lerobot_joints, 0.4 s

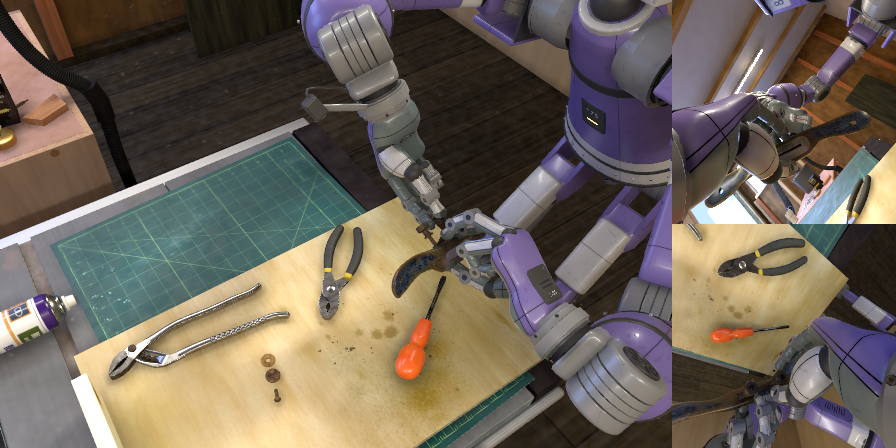R joints 130 19 -80 79 -59 82 -19, 511 106 1066, -6 92 -38, -29 -38 -88, 22, tips 15 28 124, 24 65 126, 7 65 126, -10 40 66. L joints 70 25 9 87 117 -94 -72, 522 164 1052, 26 -84 -49, 25 54 -80, 24, tips 15 -30 124, 23 -66 125, 6 -71 125, -10 -43 55. Torso joints 354. Camera 892 459 1618, -37 -55 -75, -84 55 1
{"right_j1.pos": 129.6, "right_j2.pos": 18.6, "right_j3.pos": -79.7, "right_j4.pos": 78.8, "right_j5.pos": -58.6, "right_j6.pos": 82.4, "right_j7.pos": -19.5, "right_grip.pos": 23, "right_thumb_x.pos": 14.7, "right_thumb_y.pos": 28.2, "right_thumb_z.pos": 124.3, "right_index_x.pos": 23.6, "right_index_y.pos": 64.7, "right_index_z.pos": 125.6, "right_middle_x.pos": 6.6, "right_middle_y.pos": 65.4, "right_middle_z.pos": 125.6, "right_ring_x.pos": -9.7, "right_ring_y.pos": 40.3, "right_ring_z.pos": 65.6, "left_j1.pos": 69.8, "left_j2.pos": 24.5, "left_j3.pos": 8.8, "left_j4.pos": 86.9, "left_j5.pos": 116.7, "left_j6.pos": -93.6, "left_j7.pos": -71.6, "left_grip.pos": 25, "left_thumb_x.pos": 15.4, "left_thumb_y.pos": -30.1, "left_thumb_z.pos": 123.7, "left_index_x.pos": 23.3, "left_index_y.pos": -66.5, "left_index_z.pos": 125.5, "left_middle_x.pos": 6.0, "left_middle_y.pos": -71.2, "left_middle_z.pos": 124.7, "left_ring_x.pos": -10.0, "left_ring_y.pos": -43.0, "left_ring_z.pos": 55.3, "t1.pos": 353.8}

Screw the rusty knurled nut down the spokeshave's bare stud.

{"right_j1.pos": 128.5, "right_j2.pos": 29.4, "right_j3.pos": -82.1, "right_j4.pos": 105.8, "right_j5.pos": -91.6, "right_j6.pos": 60.7, "right_j7.pos": -36.1, "right_grip.pos": 23, "right_thumb_x.pos": 14.7, "right_thumb_y.pos": 28.2, "right_thumb_z.pos": 124.3, "right_index_x.pos": 23.7, "right_index_y.pos": 65.0, "right_index_z.pos": 125.8, "right_middle_x.pos": 6.6, "right_middle_y.pos": 65.8, "right_middle_z.pos": 125.6, "right_ring_x.pos": -9.8, "right_ring_y.pos": 40.7, "right_ring_z.pos": 65.9, "left_j1.pos": 69.0, "left_j2.pos": 24.4, "left_j3.pos": 8.8, "left_j4.pos": 86.6, "left_j5.pos": 116.6, "left_j6.pos": -93.8, "left_j7.pos": -72.5, "left_grip.pos": 9, "left_thumb_x.pos": 17.9, "left_thumb_y.pos": -53.6, "left_thumb_z.pos": 114.9, "left_index_x.pos": 22.5, "left_index_y.pos": -59.3, "left_index_z.pos": 123.8, "left_middle_x.pos": 5.7, "left_middle_y.pos": -53.2, "left_middle_z.pos": 116.6, "left_ring_x.pos": -9.9, "left_ring_y.pos": -42.2, "left_ring_z.pos": 55.8, "t1.pos": 359.5}
